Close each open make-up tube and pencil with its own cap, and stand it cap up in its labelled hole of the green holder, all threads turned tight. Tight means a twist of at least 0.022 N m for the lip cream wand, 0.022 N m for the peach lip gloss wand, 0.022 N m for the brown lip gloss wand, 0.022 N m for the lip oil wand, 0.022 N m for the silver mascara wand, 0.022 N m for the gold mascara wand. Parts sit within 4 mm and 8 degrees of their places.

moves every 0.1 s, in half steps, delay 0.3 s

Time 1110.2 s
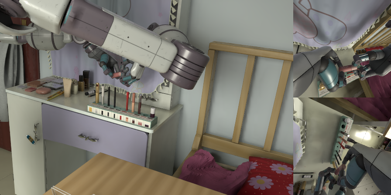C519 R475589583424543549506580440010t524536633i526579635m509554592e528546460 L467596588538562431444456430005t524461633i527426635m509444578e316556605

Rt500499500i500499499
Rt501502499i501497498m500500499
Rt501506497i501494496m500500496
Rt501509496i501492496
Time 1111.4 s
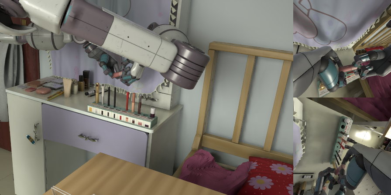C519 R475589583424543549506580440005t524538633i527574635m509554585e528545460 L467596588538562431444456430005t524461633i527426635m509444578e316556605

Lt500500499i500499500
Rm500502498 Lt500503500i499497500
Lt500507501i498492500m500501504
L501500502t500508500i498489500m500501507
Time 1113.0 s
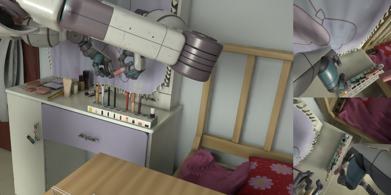C519 R478581569433560544548580465006t524538633i528574635m509556578e533535446 L457601603530577444442469425018t524468633i526415635m509446593e309550607

R527498466522448451500 L496570502551520521500
R526506471520446452500 L502572490546518521500e540520496
R528512479518444452500 L508570483536514517500e541522495
R530518484517442455500 L508560483525510513500
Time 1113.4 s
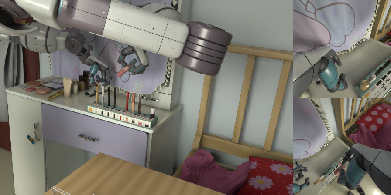C519 R484577559446576536583556506006t524538633i528574635m509556578e534528433 L449618612512596477433490426018t524468633i526415635m509446593e309550607

R531528491514440457500 L504544489514506507500
R534532498512438458500 L502524495
R537540503509436461500e495486469 L500510500
R537550510505436463500e498490481
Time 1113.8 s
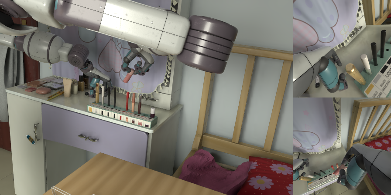C519 R489580554459587527587528541006t524538633i528574635m509556578e534524422 L450630611501600497428498431018t524468633i526415635m509446593e316555606

R538556516502434464500
R540564522500432465500
R541574528497432469500
R541580532496436471500
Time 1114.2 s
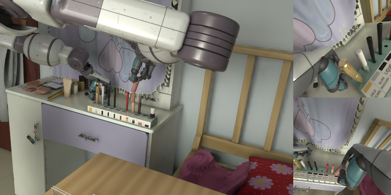C519 R498590555477596516560501580006t524538633i528574635m509556578e533522416 L450633610500600499427500432018t524468633i526415635m509446593e317556605

R535580530495448478500
R526572524495462485500
R515550513496480491500e502510530
R504528505498492496500
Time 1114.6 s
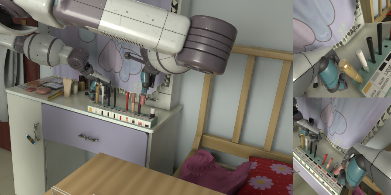C519 R506605560493600506517495598006t524538633i528574635m509556578e533525420 L450633610500600499427500432018t524468633i526415635m509446593e317556605

hold
hold
R500500500
hold
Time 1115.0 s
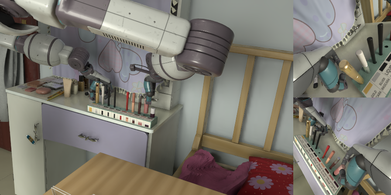C519 R509614562498600503504497600006t524538633i528574635m509556578e534527426 L450633610500600499427500432018t524468633i526415635m509446593e317556605

hold
hold
R500500500 L500500500
R501504502499500498500
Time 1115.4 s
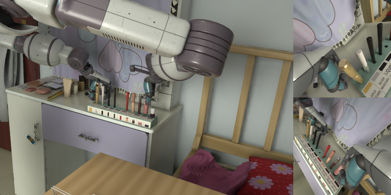C519 R509614562498600503504497600006t524538633i528574635m509556578e534528426 L450633610500600499427500432018t524468633i526415635m509446593e317556605

R501506502
R501510502
R502510499
R500510500
R500510500t502509496
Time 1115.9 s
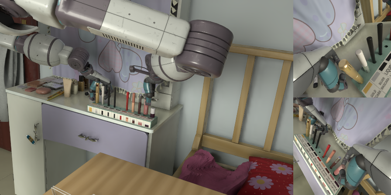C519 R509615562499600503504497600006t524538633i528574635m509556578e534528427 L450633610500600499427500432018t524468633i526415635m509446593e317556605

R500510500
R499510498
R499510498
R500512500
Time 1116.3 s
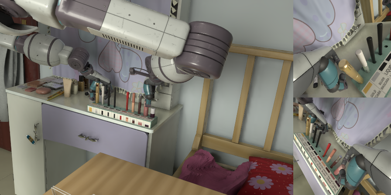C519 R509617562498600503504497600006t524538633i528574636m509556578e533529427 L450633610500600499427500432018t524468633i526415635m509446593e317556605

R500512500
R500510500
R500510500
R500510500
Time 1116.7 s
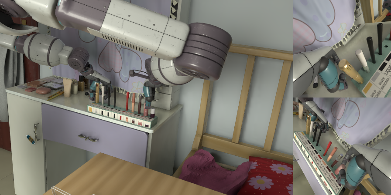C519 R509619562498600503504497600006t525538633i528574636m509556578e533530428 L450633610500600499427500432018t524468633i526415635m509446593e317556605

R500510500
R500508500
R500508500
R500506500
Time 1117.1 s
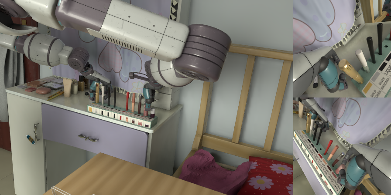C519 R509621562498600503504497600006t525538633i528574636m509556578e533531428 L450633610500600499427500432018t524468633i526415635m509446593e317556605

R500506500
hold
hold
R500500500
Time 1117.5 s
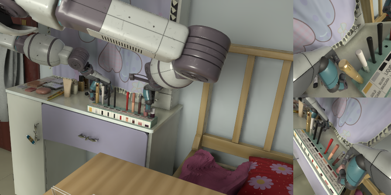C519 R509623562498600503504497600006t525538633i528574636m509556578e533532428 L450633610500600499427500432018t524468633i526415635m509446593e317556605

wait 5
Rt501505498i500494497
Rt500501500i500499500
Rt500499500i500501500
hold
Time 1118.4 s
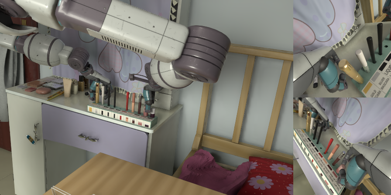C519 R509623562498600503504497600006t525538633i528574636m509556578e533532428 L450633610500600499427500432018t524468633i526415635m509446593e317556605

Rt500499500i500501500
hold
Rt500496500i500504499
Rt500492501i499509499m500499505
Rt500493500m500499507
Rt500498500i499505500m500500507
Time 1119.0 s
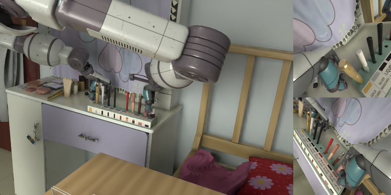C519 R509623562498600503504497600009t524536633i527576636m509556578e533532428 L450633610500600499427500432018t524468633i526415635m509446593e317556605

Rt500502500i499501500m500500508
Rt500504500m499500507
Rm499499506
hold
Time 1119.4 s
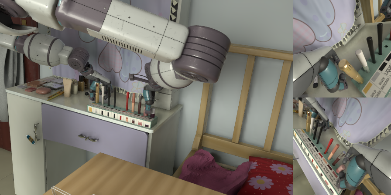C519 R509623562498600503504497600020t524530633i526584635m509555585e533532428 L450633610500600499427500432018t524468633i526415635m509446593e317556605

hold
Lt500498500i500502500
L500500500500502500500t500495500i500505500
Rm500500501
L498504501i500505500
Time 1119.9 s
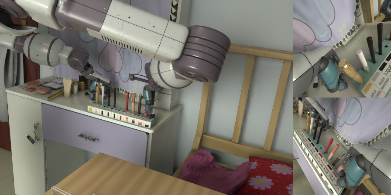C519 R509623562498600503504497600016t524533633i525584635m508554592e533532428 L450633610500600499427500432018t524468633i526415635m509446593e317556605

L498508501i500504500
L498510501500498500500t500499500
L500510500t500498500
L500512500t500502500i500501500
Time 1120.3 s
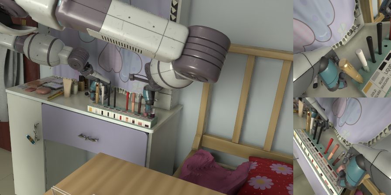C519 R509623562498600503504497600015t524533633i525584635m508554593e533532428 L450634610500600499426500432010t524464633i526420635m509446593e317556605

L500514500t501498499i501505499m500500498
L500512500t500499500i500501500m500500501
L500512500i500501499m499500500
L500508500t500499501i500497501m500500501
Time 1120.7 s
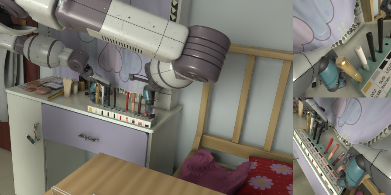C519 R509623562498600503504497600015t524533633i525584635m508554593e533532428 L450635610500600499427500432008t524463633i526422635m509446593e317557604

L500506500
L502504499
hold
L500504500
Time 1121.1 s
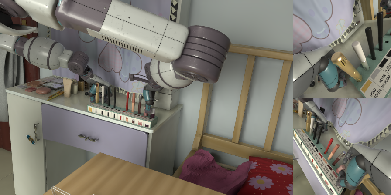C519 R509623562498600503504497600015t524533633i525584635m508554593e533532428 L450638610500600499427500432006t524462633i527423635m508446593e317559604

L500500500i499500500
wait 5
Lt500496500i500503500
Lt500495500i501505500
hold
Lt500496500i501505500
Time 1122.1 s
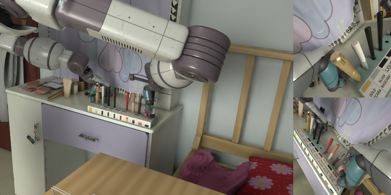C519 R509623562498600503504497600015t524533633i525584635m508554593e533532428 L450638610500600499427500432006t524461634i526423635m509446593e317559604

Li501505500
Lt500497499i500505500
L500502500t500500498i500501499
L500504500t501498498i500501498m500500497
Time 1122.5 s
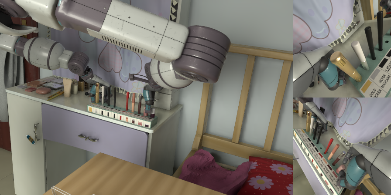C519 R509623562498600503504497600015t524533633i525584635m508554593e533532428 L450638610500600499427500432000t524456634i527428635m509446593e317559604

Lm500500496
Lt500496499i500503499
L500502500m500500497
L500504500m500500497
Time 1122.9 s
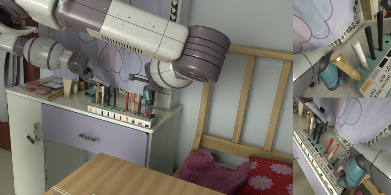C519 R509623562498600503504497600015t524533633i525584635m508554593e533532428 L450638610500600499427500432000t524455632i527430635m509446592e317559604

hold
Lt501498500
hold
hold
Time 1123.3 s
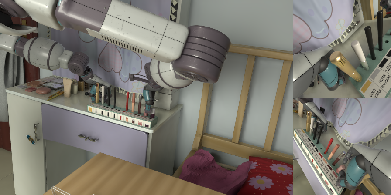C519 R509623562499600503504497600015t524533633i525584635m508554593e533532428 L450638610500600499427500432000t524454632i527430635m509446588e317559603

R500494500t500495500i500503500 L497494499
R500484500t500492501i499507500 L496482500503500501500
R500470500t499489504i498510504 L490458498510500498500
R499458503t497489509i498508507 L481438497519500494500t501496498i501504498m500500499
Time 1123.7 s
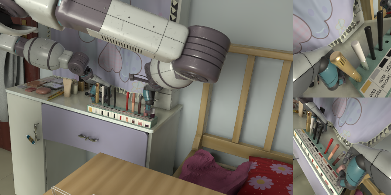C519 R509623562498600503504497600015t524533633i525584635m508554593e533532428 L450638610500600499427500432000t524455633i527431635m509446586e317559603

R493450510500498500500t496489514i497511514 L470428491529502491500i501505498m500500498e458484503
R486446522499494498500t496493512i498505511 L461428491535502491500t501495498m500500497e452486501
R473444538498490496500t498495508i499503507 L459430492539500489500i501506497e450490496
R467440554498488496500t498498503i500502503 L457434493539500489500t501494498m500499497e450496491
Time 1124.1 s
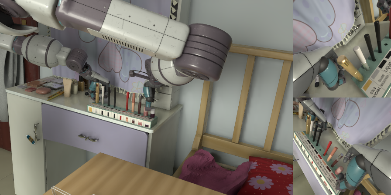C519 R509618562498600503504497600031t523522637i524594639m508554593e533530427 L448631610502600506427505432000t524454633i527431635m509446586e314558604

R457438565498486496500t499498501 L457434493541500488500i501507496e454498490
R454442569498484495500t501499500 L457438491541500488500t501493497m500499497e456500489
R450446570499484494500t503501499 L458436490541500488500t501492497i502508496e458500490
R450454570499484494500t502500500 L457436493541500488500e458498490
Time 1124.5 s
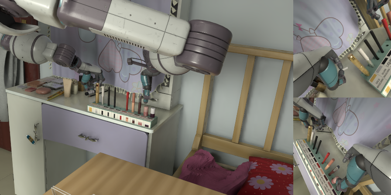C519 R504606569500600503498497600043t520514650i522600650m508554593e534528433 L441616610509595531428528437000t525454633i527431635m509445583e304555603

R449466568498484495500t500501500 L460438494541500488500e460498489
R448470571498484495500t500499500 L458438494541500488500i501509495m500500499e459496487
R448478571498484495500 L458438494542500490500e462496488
R448488569499484494500 L458440494542500490500e462496488
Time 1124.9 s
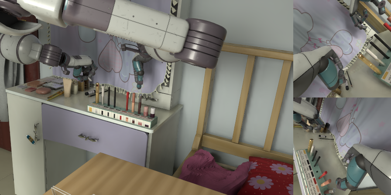C519 R495596583504600502487499599044t521514650i522602651m508554593e535528448 L433603609517582555431550448000t525453633i528431636m509444580e296555601

R448496569499484494500 L458438494541500488500e462494488
R448502569498484495500t500501500 L459440496541500488500e462492488
R448512569498484495500 L461444496539500489500e465492489
R448518569498484495500 L466450498535500491500e470492491
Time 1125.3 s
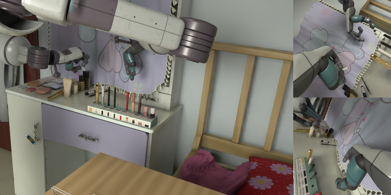C519 R485591597508600501476501597044t521514650i522602651m508554593e533528466 L425589608522562575435567464000t524453633i527431636m509444579e288554599

R445528568498484495500 L475462498528500494500e478492495
R445536568498484495500t500499500 L484476498518500496500
R443544569498484495500
R443552569498484495500e451520583 L496498502504500498500
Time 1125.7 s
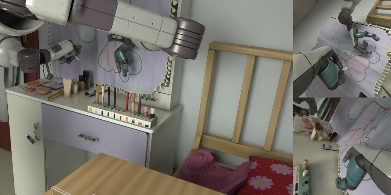C519 R474593610511599500465504594043t521515650i522602651m508554593e527530484 L417576608527539588440578483000t524453633i527431636m509444579e281552597

R443560569498484495500e446520581
R445568568498484495500e441526579
R445578564498484495500e436534572
R449586558498486495500e434538564
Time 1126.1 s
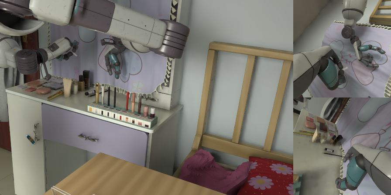C519 R463601624515599498455508589044t521514650i522602651m508554593e518534501 L415573608527531591442581490000t524453633i527431636m509444579e279551596

R462580543500490496500e443536549
R474566529501492497500
R489544514
R495522504
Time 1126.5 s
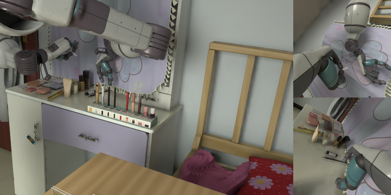C519 R452616637519598498446512583044t521514650i522602651m508554593e505540517 L415573608527531591442581490000t524453633i527431636m509444579e279551596

R502510499
hold
hold
hold
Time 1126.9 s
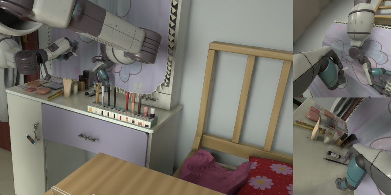C519 R449626641520598498443513581044t521514650i522602651m508554593e499544521 L415573608527531591442581490000t524453633i527431636m509444579e279551596

hold
R500502500
R500506500 Lt501494497i502509494m500500499
R498508501
R498508501
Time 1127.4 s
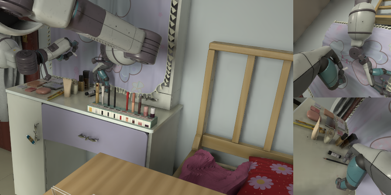C519 R449627641520598499443513581044t521514650i522602651m508554593e499545521 L415573608527531591442581490000t524453633i527431636m509444579e279551596

R500508500
R502510499
R500510500
R500508500
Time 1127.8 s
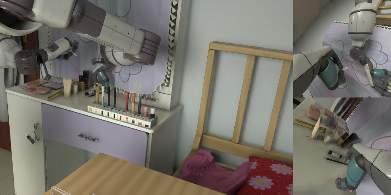C519 R449628641520598499443513581044t521514650i522602651m508554593e498546521 L415573608527531591442581490000t524454633i527431636m509444578e279551596

R500506500
R500506500
R500506500
R500506500
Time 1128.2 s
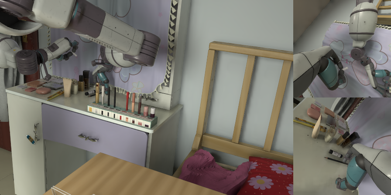C519 R449630641520598499443513581044t521514650i522602651m508554593e498547521 L415573608527531591442581490000t524454633i527431635m509444578e279551596

hold
R500504500
R500504500
hold
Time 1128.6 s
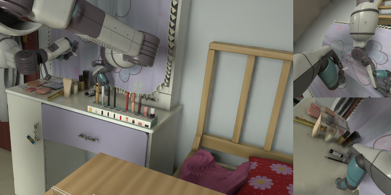C519 R449631641520598499443513581044t521514650i522602651m508554593e498547521 L415573608527531591442581490000t524454633i527431635m509444578e279551596

R500500500
hold
Ri499499500
hold
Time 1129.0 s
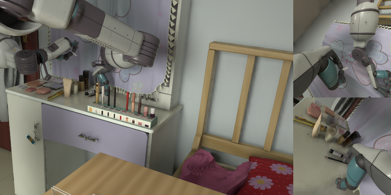C519 R449631641520598499443512581044t521514650i522602651m508554593e497547521 L415573608527531591442581490000t524454633i527431635m509444578e279551596

hold
hold
R501502497
R504502494
